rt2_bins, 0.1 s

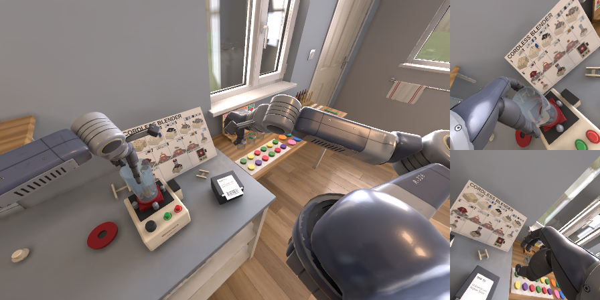R 483 -323 331, 33 -2 -94, 94 -10 33, 38, tips 15 20 124, 24 74 126, 6 74 125, -10 40 66, -22 39 60. L 578 1 265, -1 0 -100, -100 2 1, 90, tips 15 7 125, 24 -98 126, 6 -99 125, -10 -40 66, -21 -39 59. Base. Head -33 39. Camera 105 -48 654, 65 -42 -64, -54 -84 0

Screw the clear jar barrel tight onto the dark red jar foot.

0 128 128 128 128 128 128 153 128 128 128 128 128 128 128 128 128 128 128 128 128 128 128 128 128 128 128 127 91 58 128 127 128 128 128 128 128 128 128 128 128 128 128 128 128 128 128 128 128 128
